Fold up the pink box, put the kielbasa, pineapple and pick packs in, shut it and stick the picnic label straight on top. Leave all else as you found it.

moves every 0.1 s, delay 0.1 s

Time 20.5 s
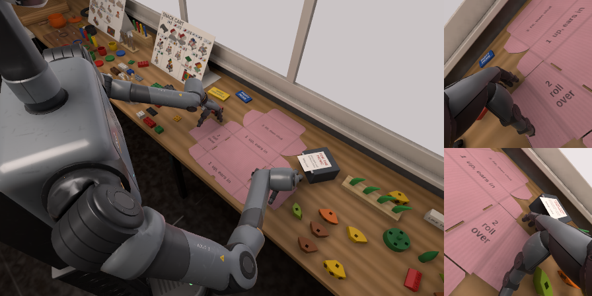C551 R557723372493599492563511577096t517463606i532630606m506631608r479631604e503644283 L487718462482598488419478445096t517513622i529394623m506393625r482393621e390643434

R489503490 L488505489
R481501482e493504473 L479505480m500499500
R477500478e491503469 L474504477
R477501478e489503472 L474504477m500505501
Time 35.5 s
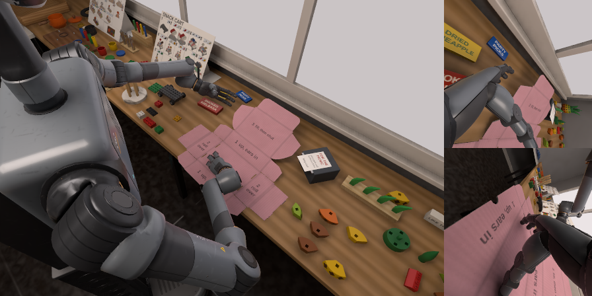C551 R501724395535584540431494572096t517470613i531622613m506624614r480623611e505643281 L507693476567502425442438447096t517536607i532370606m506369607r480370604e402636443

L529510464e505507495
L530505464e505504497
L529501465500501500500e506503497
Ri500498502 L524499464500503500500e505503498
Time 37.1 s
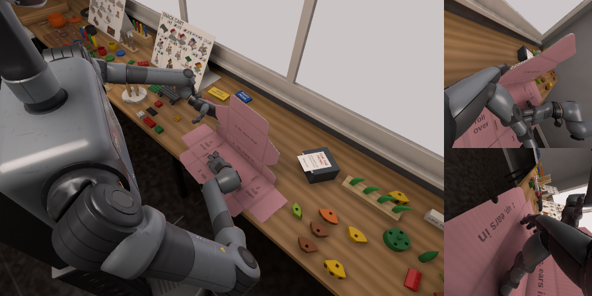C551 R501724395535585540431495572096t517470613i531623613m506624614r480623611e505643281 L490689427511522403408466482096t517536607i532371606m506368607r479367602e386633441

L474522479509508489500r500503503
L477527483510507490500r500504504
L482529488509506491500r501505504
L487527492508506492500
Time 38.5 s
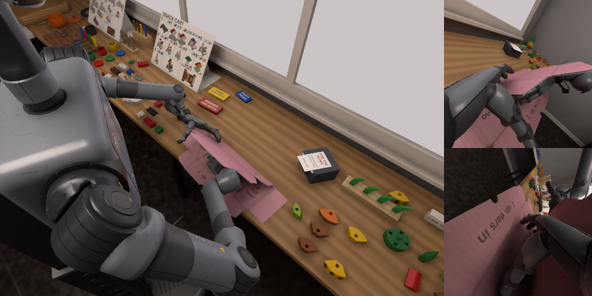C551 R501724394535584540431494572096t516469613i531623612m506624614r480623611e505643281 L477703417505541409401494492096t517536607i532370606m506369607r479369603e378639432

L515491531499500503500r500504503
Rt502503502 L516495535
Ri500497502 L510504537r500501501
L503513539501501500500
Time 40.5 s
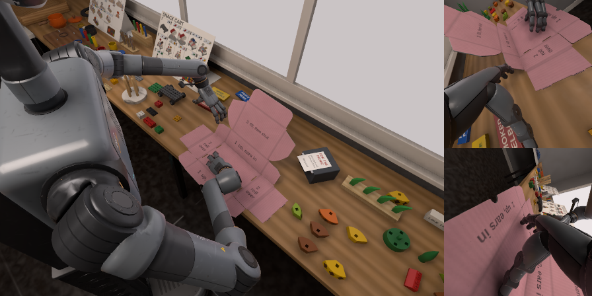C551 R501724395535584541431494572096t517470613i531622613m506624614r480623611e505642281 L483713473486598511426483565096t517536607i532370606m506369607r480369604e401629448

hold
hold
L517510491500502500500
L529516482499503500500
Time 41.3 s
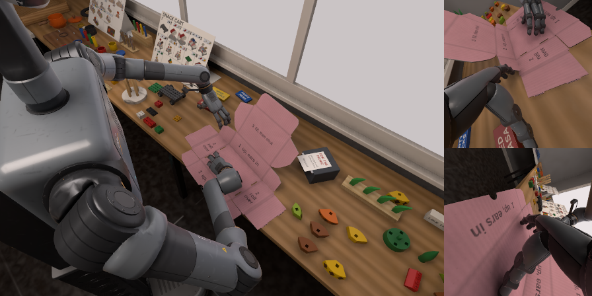C551 R502724395535585540431494572096t517469612i531622613m506624614r480623611e505642281 L486715466490599510428486568096t517536607i532372608m506369607r480369604e402632446

Rt500503501 L490491472497500497500i500496497
Ri500501500 L495492468
Rt500503502 L496498461501501499500i501496497e482495498
L495505457502501498500
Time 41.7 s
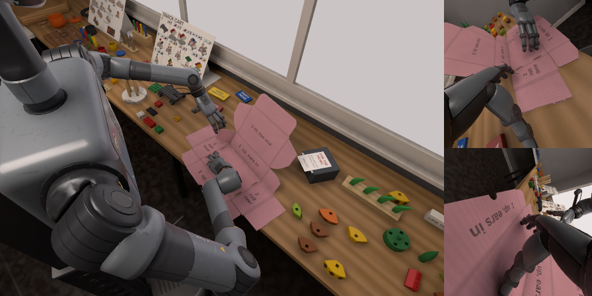C551 R502724395535584541431494572096t517470612i531622614m506624614r480623611e505642281 L481710453495600507428491569096t517536607i532370606m506369607r480369604e390629445

L497511461504500496500
L502513466506500494500i500501501
Ri500500499 L510514476507500493500i500502502
L517514486506500492500
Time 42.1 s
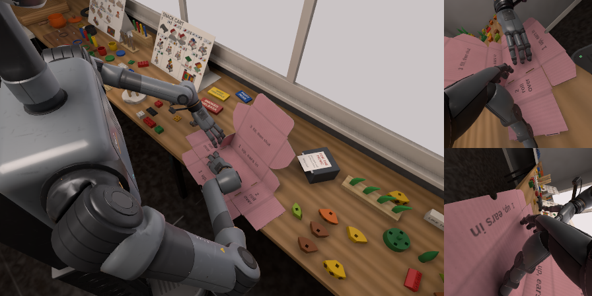C551 R502724394535584540431494572096t517470613i531622613m506624614r480623611e505643281 L481715438500599513427491568096t517536607i532368605m506369607r480369604e383631442

L520514494506501493500
Rt501502501 L519512499505501494500
L511508501503500496500
L504503501
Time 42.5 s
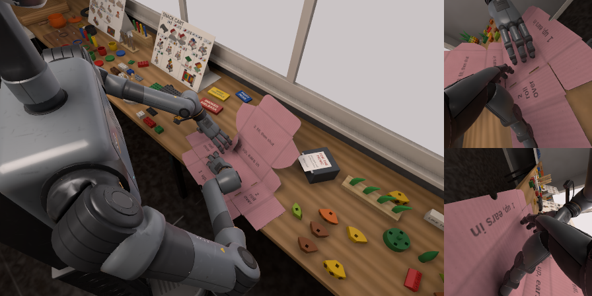C551 R502724394535584540431495572096t517470613i531623612m506624614r480623611e505643281 L490720435512597521427494568096t517536607i532370606m506369607r480370604e386637438

Ri500499501 Lr500499500
Rt501501501
hold
hold
hold
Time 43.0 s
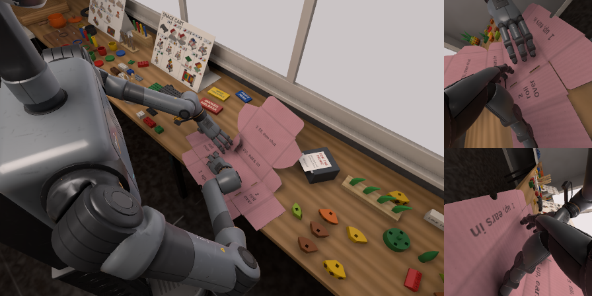C551 R502724395535584540431494572096t517469613i531622613m506624614r480623611e505643281 L490721435512597522427494568096t517536607i532370606m506369607r480369604e386638437

L501501501
hold
Lr500500499
hold
Rt501502501
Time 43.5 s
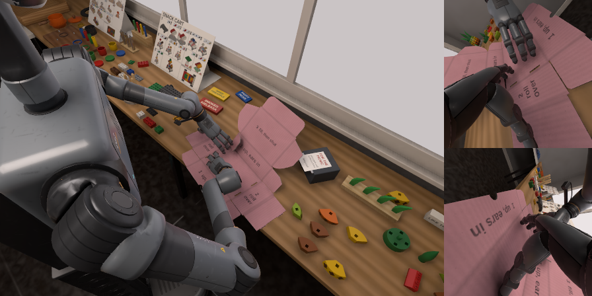C551 R502724395535584540431494572096t517469613i531622613m506624614r480623611e505643281 L490721435512597522427494568096t517536607i532370606m506369607r479369604e386638437

hold
hold
R505492494t501497497i501506495m500506496r499505495 L492496493498509503500t500496502i499507505m500505505r501505505
R508483486t501493494i501509491m500508493r499507493 L487492486495516505500t500493507i499512510m500511510r501511510
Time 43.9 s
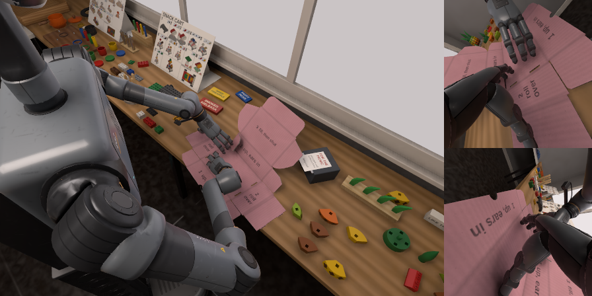C551 R502724395535584540431494572096t517470613i531622613m506624614r480623611e505643281 L490721435512597522427494568096t517536607i532370606m506369607r479369603e386638437

R504487473i501507493 L496489484496512504500t500489509i499512510m500512510r501511510
R495498459500501501500t500496496i500503497m500503497 L508487483498505503500t500488508i499512509m500513509r501512509
R485503455498506504500t499498498 L513488481498502502500t500488506i499513508m500513508r501512508
R479503459496511508500r500501500 L516489481i498514508m500512507r501512507
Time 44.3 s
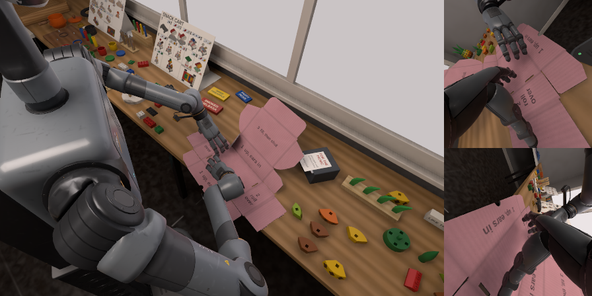C551 R503720386535585540431495572096t518464608i532630606m506631608r480630604e506639269 L487718430510598516439494579096t517528615i531381616m506380617r481380613e388634441

R474503465494514510500 L517492483499501501500i499514505m500512504r501512504
R472501470493516511500 L518494484499502501500t500497501i499513503m500512502r501512502
R472500473493517512500 L518497485499502501500i499511501m500511501r501511500
R472500474494517512500 L518498484499502500500t500497501i500500499m500505500r500505500
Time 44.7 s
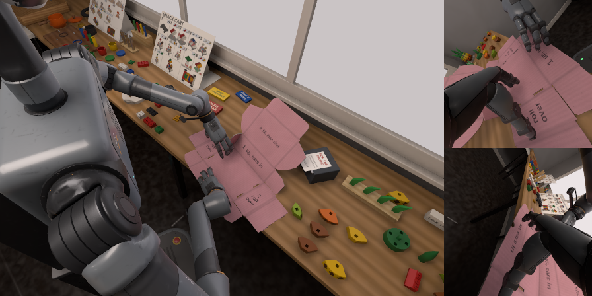C551 R493721369530591529445492583096t517464607i532630606m506631608r479631604e493643253 L494713422509599514441494580096t517517620i529399625m506395624r482395621e394637441

R473500476494517511500 L518501485t500494503m500504500r500505500
R473501478494518511500 L519504486500501500500t500489504i500499499m500504500r500504500
R472505481498519508500 L518507488500502500500t500490503i500503500m500504500
R472511482501520504500 L517508490500502500500t500491502
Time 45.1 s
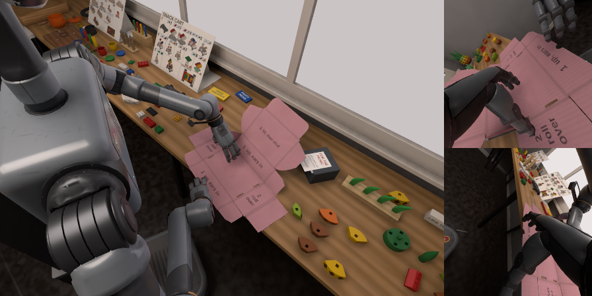C551 R479721356516598512473493596096t517464607i532630606m506631608r479631604e476647244 L503713414508599513443494582091t517511622i528403625m506404625r483405621e402641439

R473517484502520502500 L510505494t500495500i500502500
R476523488503519502500 Lt499496500
R482532493502514501500
R489537497501507500500 Lt500498500m500502500
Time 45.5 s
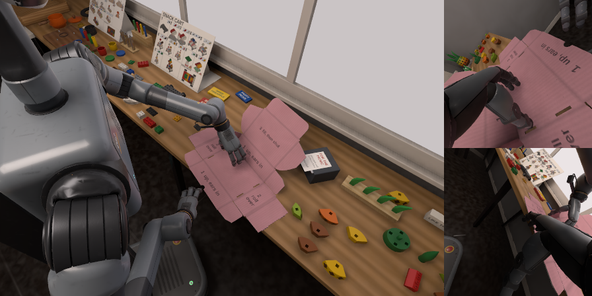C551 R468728349514599510504489599096t517464607i532630606m506631608r479631604e444649241 L508716411508599513444494583079t517502624i528407625m506406625r483407621e408643437

R496525500 Lt500486501i500507500m500505499
R500509501 Lt500499500i500499500m500500499
R500501500500500500500 Lt500490500i500505500m500503500
R500500500 Lt500506499i500497500m500497501
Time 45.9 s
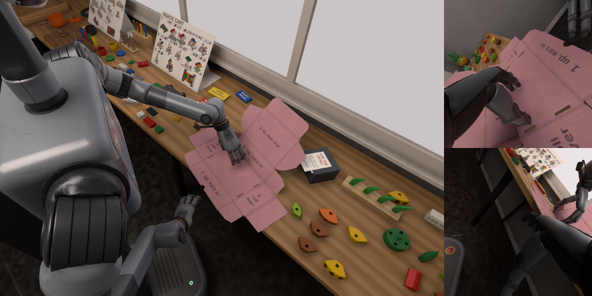C551 R465738349514599510510489599096t517464607i532630606m506631608r479631604e435651246 L508716411509599513444494583067t517494625i527411625m506410624r483407621e407643437

L499500500i500498499
hold
R499499500
hold
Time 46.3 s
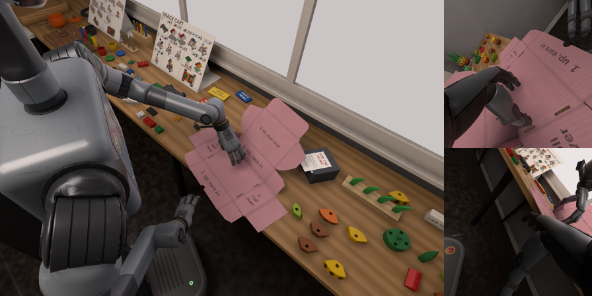C551 R465738349514599510511489599096t517464607i532630606m506631608r479631604e435651246 L508716411509599513444494583075t517499624i528408625m506407625r483407621e407643437

hold
hold
R509505504500501500500 L510508492
R519510508500502500500 L519515485
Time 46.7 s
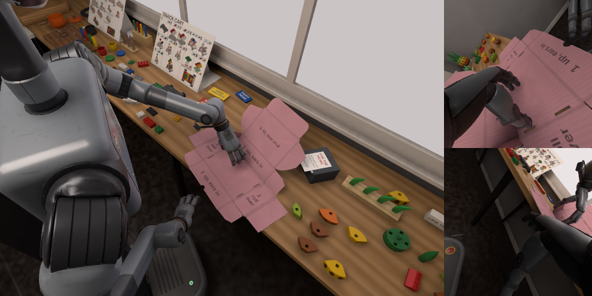C551 R465738348514599510511489599096t517464607i532630606m506631608r479631604e434651246 L508716411509599513444494583076t517499624i528407624m506407625r483407621e407643437

R523506511 L515515488
R521499511 L506511496
R513489508
R507480505 L497508501
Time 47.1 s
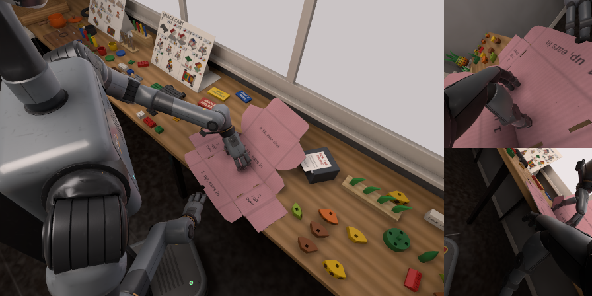C551 R472740352514598510512489599096t517464607i532630606m506631608r479631604e441654250 L514720407509599512444495583075t517499624i528409624m506407625r483407621e413646433

R506475505 Li500498501
R507474505r500503498
R508474506r500504497
R510474506r500504496
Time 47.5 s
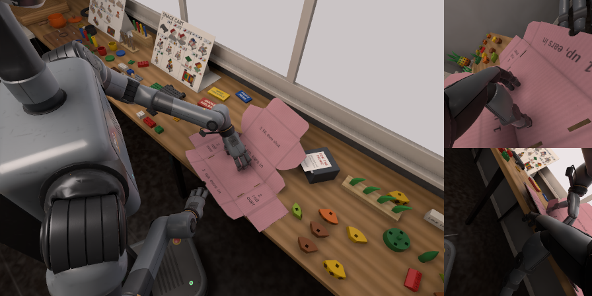C551 R475733353514599509512489599096t517464607i532630606m506631608r480628606e444653247 L514720407510599511444497583075t517500624i528408625m506407625r483407621e413646433

R517472507498499502500 Li500497500
R523472509495497504500r500504496
R528476510494496506500
R531481511495496506500r499505496
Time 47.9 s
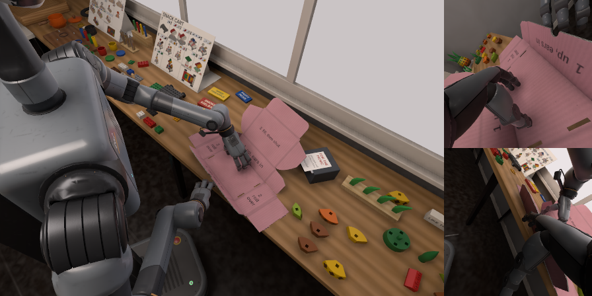C551 R481721356511599505510494599096t517463607i532630606m506631608r480629605e456653246 L514720407510599511444497583076t517500624i528408625m506407625r483407621e413646433

R531488512495496506500
R531494512494496506500
R531501512494497506500r499505497 Li500499499
R528505510495497505500
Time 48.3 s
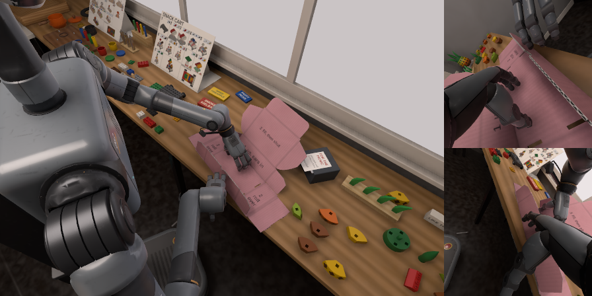C551 R491716359503600498503502600096t517464607i532630606m506631608r480629604e476652252 L514720407511599511444497583076t517500624i528406625m506407625r483407621e413646433

R517505506497499504500
hold
hold
Li500501501
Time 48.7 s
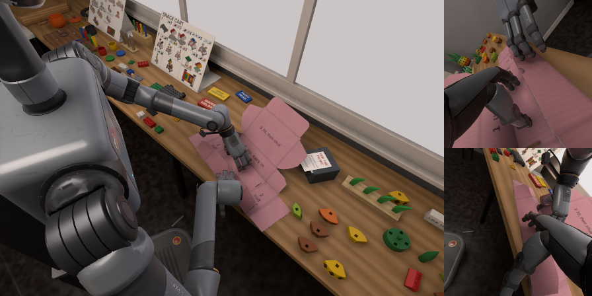C551 R499717362497600493498507600096t517464607i532630606m506631608r479631603e485650257 L514720407510599511444497582077t517500624i528406624m506407625r483407621e413646433

R504502501498501500500
Li500502501
hold
R504502501r500502499
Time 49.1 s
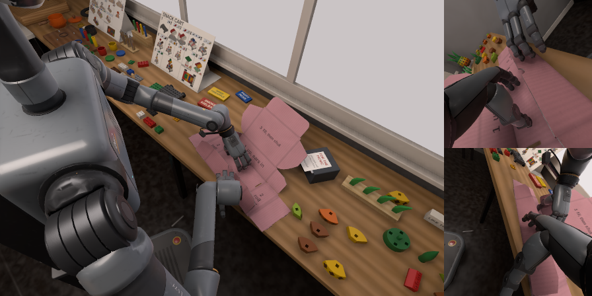C551 R499717362498600493498507600096t517464607i532630606m506631608r479632603e485650257 L514720407510599511444497583077t517500624i528406625m506407625r483407621e413646433

Li500502500
hold
R503501499r500502499
R496492488 Li500503501
R489482476
R482483468r500500501
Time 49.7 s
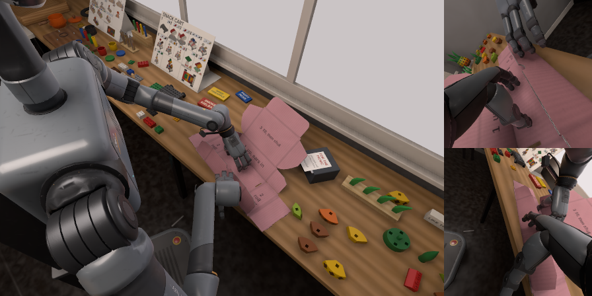C551 R497714359498600492498508600096t517464607i532630606m506631608r479633602e484649255 L514720407510599511444497583077t517500624i528406624m506407625r483407621e413646433

R481486465r500499501
R493481466 Li500504501
R509475468r500498501
R525480471500493501500 Li500504500
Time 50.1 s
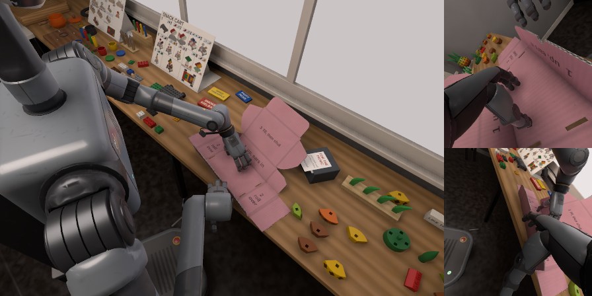C551 R492705344498600492499508600096t517464607i532630606m506631608r479632603e479642240 L514720407510599511444497583077t517500624i528406625m506407625r483407621e413646433

R536491473500486500500
R543495474501483500500
R544496474501483500500
R543495476501483500500e522472500
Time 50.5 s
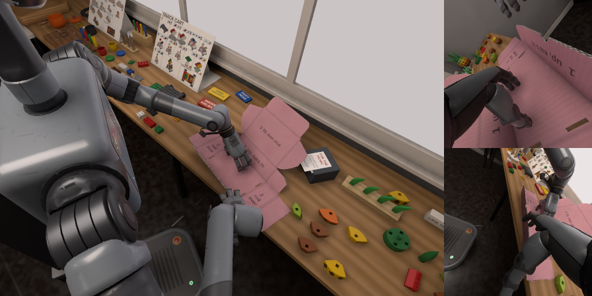C551 R507701332500600493479507597096t517464607i532630606m506631608r479631604e490625232 L514720407510599511444497583076t517500624i528407624m506407625r483407621e413646433

R542495477501483500500e517480503
R542495478501483500500e514488506
R539496480500484500500
R524498488500490500500
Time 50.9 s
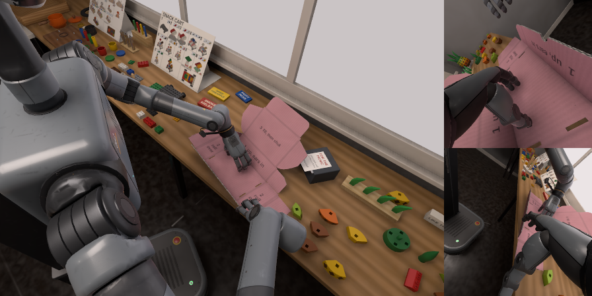C551 R526699322503600495455505589096t517464607i532630606m506631608r479631604e498615233 L514720407510599511444497583076t517500624i528407624m506407625r483407621e413646433

R508499497 Li500504501
R500500500
hold
hold
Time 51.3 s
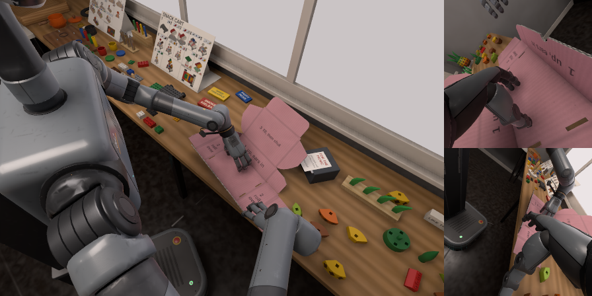C551 R530698320503600496450505586096t517464607i532630606m506631608r479631604e500615234 L514720407510599511444497583077t517500624i528406625m506407625r483407621e413646433

Li499505501
hold
R501501500
hold
R500501501
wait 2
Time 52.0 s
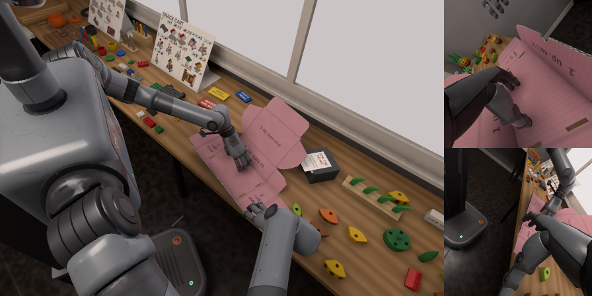C551 R530699319503600496450505586096t517464607i532630606m506631608r479631604e500615234 L514720407510599511444497583076t517500624i528407625m506407625r483407621e413646433

L495498501
L493490498501500503500
L492490489497498506500i500502500
L488496481493496511500i500497500
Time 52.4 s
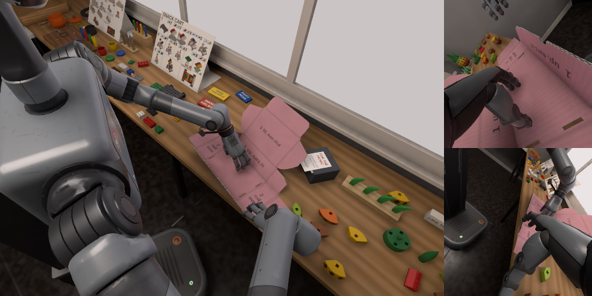C551 R530699320503600495450505586096t517464607i532630606m506631608r479631604e500615234 L512718406508599511444496583074t517500624i527411626m506407625r483407621e412645434

R500500499 L486500477490495513500
L487500476489494513500i500497500
L486501476488494513500i500499499
R503500501 L486502478489495512500i500499499
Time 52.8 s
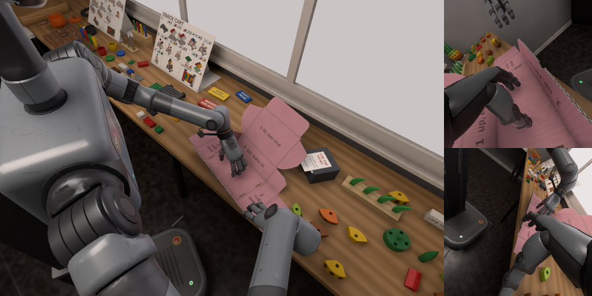C551 R530699319503600495450505586096t517464607i532630606m506631608r479631604e500615234 L506717397490600498439496579076t517500624i528408626m506407625r483407621e413647433

R516500502 L488502484494497507500
R531501503499499500500 L489502489498499502500
R539503506 L488501489499499500500
R540504510499500499500 L486500486500498500500
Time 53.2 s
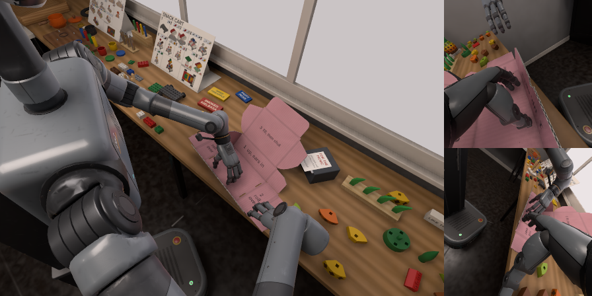C551 R535699320503600495450505586096t517464607i532630606m506631608r479631604e502617237 L501718389480597488435496576076t517500624i528407625m506407625r483407621e411648431

R537506513 L484500483500498500500
R535507515498500499500 L483500482500498500500
R533508518 L483500481500498500500
R532509521 L486501485500498500500
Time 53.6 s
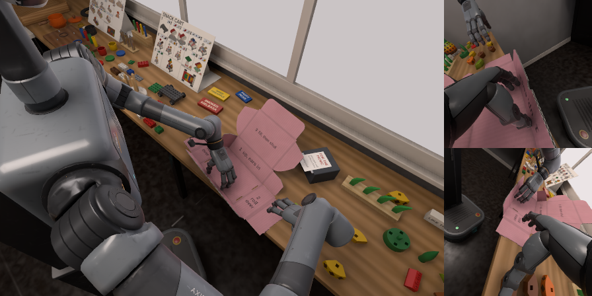C551 R554702325503600493449507586096t517464607i532630606m506631608r479631604e509622250 L494718382480597487433497574076t516500624i528407625m506407625r483407621e405649429

R529512524 L495501501502501497500
R526515526 L503501517505504493500
R523517528 L508501525506505491500
R519517527 L508502526506506491500
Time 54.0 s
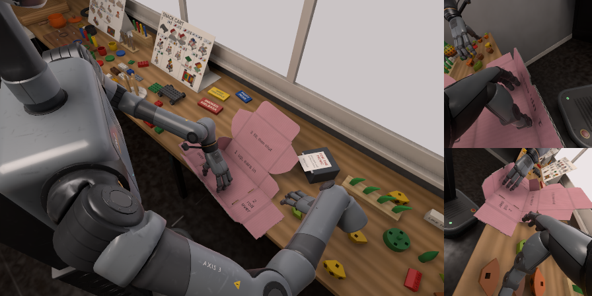C551 R567707335503600493449508586096t517464607i532630606m506631608r479631604e516626269 L491718382485598490434497575076t517500624i528407625m506407625r483407621e401649430

R511510516 L508502525506506491500
L507501523506505492500
L504500514504503495500
R500500498500500499500
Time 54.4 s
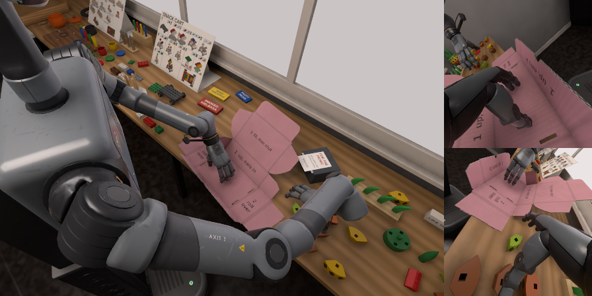C551 R572711343504600493449508586096t517464607i532630606m506631608r479631604e518627284 L495719393498600500440499580076t517500624i528407625m506407625r483407621e400646433

hold
hold
hold
R500500498 L501500499 B500500502
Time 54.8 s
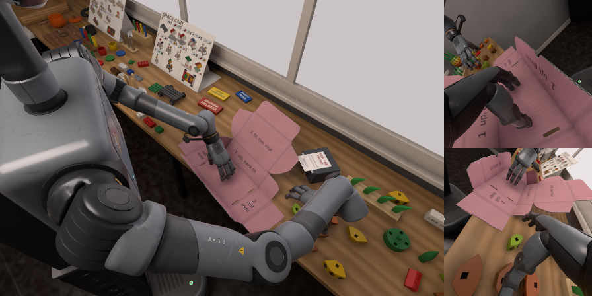C551 R572711343504600493449509586096t517464607i532630606m506631608r479631604e518627284 L496719394500600501441499581076t517500624i528407625m506407625r483407621e400645434

R500500497 L501500498 B499500504
R501500496500501500500 L502500498 B499500508
R502500496 L503500498500501500500 B498500511
R502500495500501500500 L504500498 B498500514
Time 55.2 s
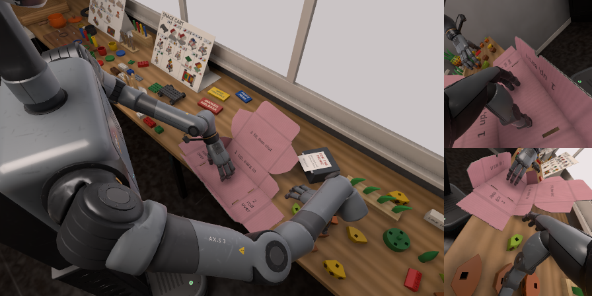C551 R572711343504600493449509586096t517464607i532630606m506631608r479631604e518627284 L496719394500600501440499580076t517500624i528407625m506407625r483407621e399646433

R503500493500502500500 L506500497499502500500 B498500516
R504500489500502500500 L508500495499502500500 B498500518
R505500485500503500500 L510500493500503500500 B497500519
R505500482500503500500e501497486 L511500491500503500500e511505495 B496500521
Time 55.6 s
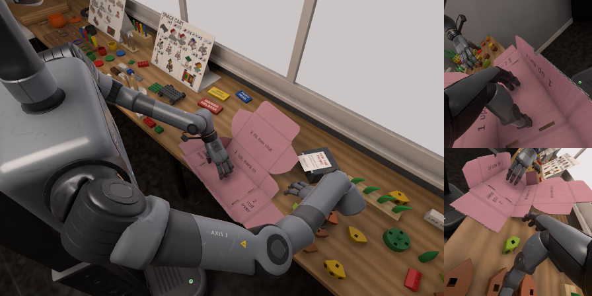C551 R572711347505600493447509584096t517464607i532630606m506631608r479631604e519627287 L494719397500600500438500579076t517500624i528407625m506407625r483407621e397646432

R505499482500503500500 L511500491500503500500 B496500522
R505499481500504500500 L511499491500504500500 B497500523
R505500479500505500500 L512500490500504499500 B497500523
R506501479500504500500 L514500490500504499500 B497500522
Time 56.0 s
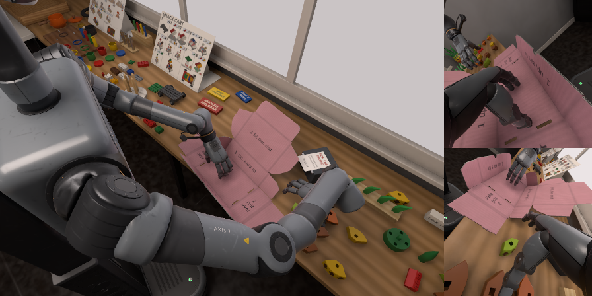C551 R572711348505600493446509584096t517464607i532630606m506631608r479631604e520626287 L493719397499600500437499578076t517500624i528407625m506407625r483407621e395648429

R507500478500504500500 L514500489500504500500 B496500521
R506500477500504500500 L513499489500505500500 B496500521
R505499478500504500500 L512499489500504500500 B497500520
R504500480500504500500 L511500491500504500500 B498500518
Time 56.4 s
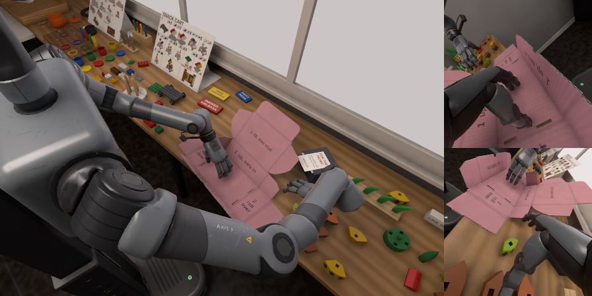C551 R572712349505600493446509584096t517464607i532630606m506631608r479631604e521626286 L493719397500600500437500578076t517500624i528407625m506407625r483407621e394649426

R505501481500504500500 L512501492500504500500 B498500516
R505501482500503500500 L511500492500503500500 B498500514
R504499484500503500500 L509499492500503500500 B498500511
R502500485500503500500 L507500492500503500500 B498500508
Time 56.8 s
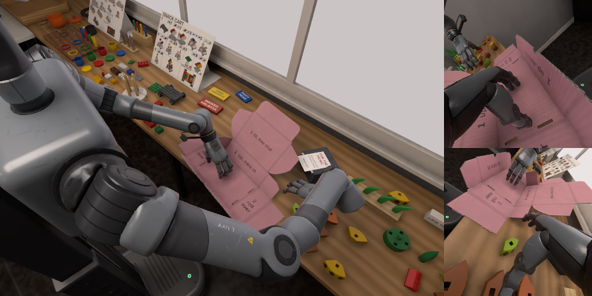C551 R572711348505600493446509584096t517464607i532630606m506631608r479631604e522626284 L494719397500600500438500578076t517500624i528407625m506407625r483407621e394650423

R502499487500502500500 L506500493500502500500 B499500505
R502500490500502501500 L504500495500501500500
R502500493e501496495 L503500497500501500500
R501500495500501500500 L503500497500501500500
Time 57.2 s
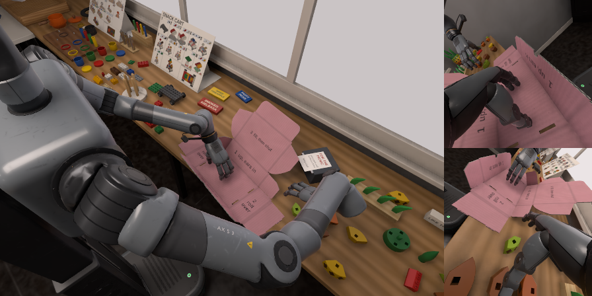C551 R572711345504600493448508585096t517464607i532630606m506631608r479631604e522625282 L494719396500600500439499579076t517500624i528407625m506407625r483407621e396650422

R500500496
L501499499
R500499499
L500500500
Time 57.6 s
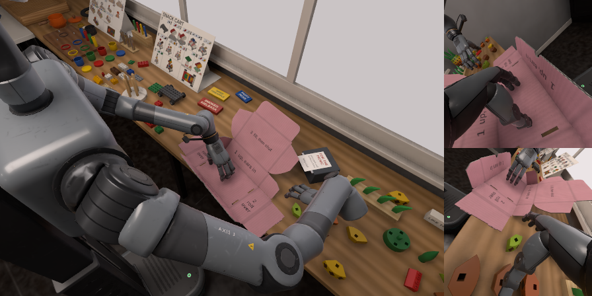C551 R572712343504600493449508585096t517464607i532630606m506631608r479631604e522624280 L495719395500600501440499580076t517500624i528407625m506407625r483407621e397650422

hold
hold
hold
R500502512498500499500 L500506500
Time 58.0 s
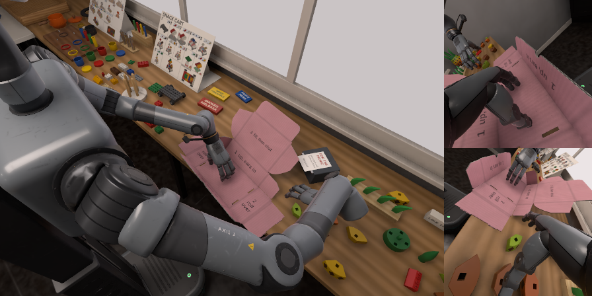C551 R572711343504600493449508585096t517464607i532630606m506631608r479631604e522624280 L495719395500600500440499580076t517500624i528407625m506407625r483407621e397650422

R501505524496500497500 L500511500
R502507530495500497500 L500508500
R499509529495501497500 L499506502
R486519524
